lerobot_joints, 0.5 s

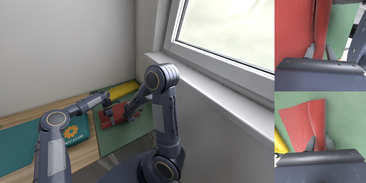R joints -22 34 -16 126 -82 15 -2, 440 -166 26, 37 -2 -93, -93 6 -38, 32. L joints -10 75 33 60 -32 91 -46, 456 -43 27, -50 2 -86, -86 5 50, 37. Torso joints 453. Base. Camera 46 -40 692, 64 -35 -68, -47 -88 0
{"right_j1.pos": -21.7, "right_j2.pos": 33.5, "right_j3.pos": -16.0, "right_j4.pos": 125.7, "right_j5.pos": -81.8, "right_j6.pos": 14.9, "right_j7.pos": -1.9, "right_grip.pos": 29, "left_j1.pos": -9.6, "left_j2.pos": 74.7, "left_j3.pos": 32.5, "left_j4.pos": 59.5, "left_j5.pos": -32.2, "left_j6.pos": 91.3, "left_j7.pos": -46.2, "left_grip.pos": 34, "t1.pos": 452.9, "forward.pos": 0.0, "left.pos": 0.0, "turn_left.pos": 0.0}

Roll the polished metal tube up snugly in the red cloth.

{"right_j1.pos": -2.7, "right_j2.pos": 35.6, "right_j3.pos": 5.4, "right_j4.pos": 113.0, "right_j5.pos": -46.4, "right_j6.pos": 35.2, "right_j7.pos": -41.5, "right_grip.pos": 22, "left_j1.pos": -9.6, "left_j2.pos": 71.7, "left_j3.pos": 33.4, "left_j4.pos": 60.4, "left_j5.pos": -33.1, "left_j6.pos": 90.5, "left_j7.pos": -41.2, "left_grip.pos": 30, "t1.pos": 453.5, "forward.pos": 0.1, "left.pos": 0.0, "turn_left.pos": 0.0}
